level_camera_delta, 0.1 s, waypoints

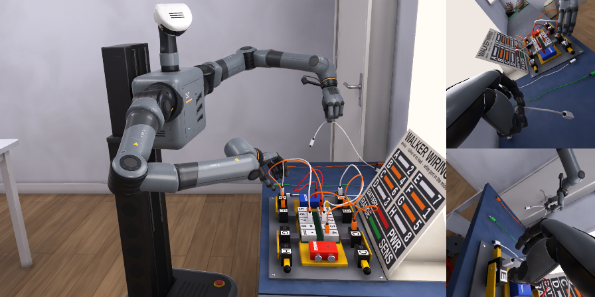R 149 521 1284, 47 88 11, 41 -33 85, 37, tips 17 16 124, 26 70 124, 6 70 124, -15 70 121. L 398 408 1583, 0 100 0, -15 0 99, 0, tips 18 -39 108, 24 -50 109, 6 -45 63, -13 -42 57. Base. Camera 623, -1 30 95, 100 5 0

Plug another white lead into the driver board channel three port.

R490460500500500500493t499506500i500500500m500500500r500500500 L560470490500496500501t501489494i499511493m500501501r500501500 B500500500
